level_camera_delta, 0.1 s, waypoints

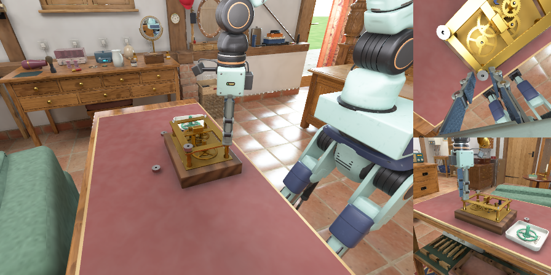R 54 292 506, -1 100 0, 8 0 100, 34. Base. Camera 428, -1 52 86, 100 1 0

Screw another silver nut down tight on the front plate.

R500500500501416499500 B500500500
